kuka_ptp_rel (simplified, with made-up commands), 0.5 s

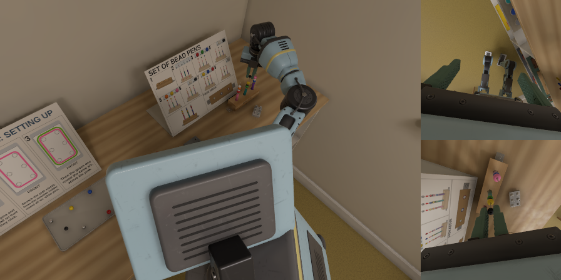R joints 108 128 -72 64 -84 100 -139, 21 -813 946, 0 0 -100, -97 23 0, 11. L joints 152 38 -78 124 125 -100 92, 340 135 1044, 0 0 -100, 0 -100 0, 110. Torso joints 308. Base. Camera 217 66 1741, -4 -55 -83, -100 -5 8

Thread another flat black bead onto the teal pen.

R: PTP_REL {A1 0.71, A2 0.11, A3 -1.36, A4 0.57, A5 0.04, A6 -0.92, A7 0.24}
R: GRIP(0.2)
